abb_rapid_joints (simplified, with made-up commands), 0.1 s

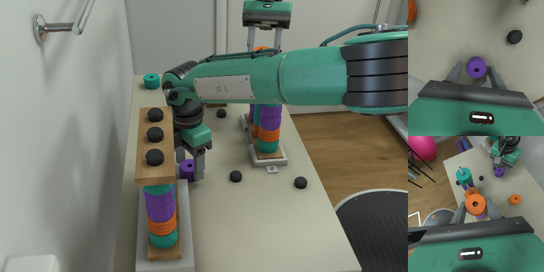R joints 96 40 -93 112 -76 44 -14, 546 3 207, 10 70 -70, 99 -14 0, 47. L joints 99 26 -120 72 106 -68 78, 712 199 29, 0 0 -100, -60 80 0, 64. Torso joints 528. Base. Camera 645 881 616, 4 -80 -59, -100 -4 -2
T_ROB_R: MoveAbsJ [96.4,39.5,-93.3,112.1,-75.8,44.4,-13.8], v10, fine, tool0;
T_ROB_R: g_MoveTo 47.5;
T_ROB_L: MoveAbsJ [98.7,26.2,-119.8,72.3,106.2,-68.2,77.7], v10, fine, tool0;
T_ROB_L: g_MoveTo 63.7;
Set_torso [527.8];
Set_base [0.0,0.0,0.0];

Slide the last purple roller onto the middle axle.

T_ROB_R: MoveAbsJ [96.1,39.5,-93.5,112.1,-76.2,44.2,-13.8], v40, fine, tool0;
T_ROB_R: g_MoveTo 37.6;
T_ROB_L: MoveAbsJ [98.5,26.2,-119.8,72.3,106.0,-67.9,77.7], v20, fine, tool0;
Set_base [-0.1,0.0,0.0];
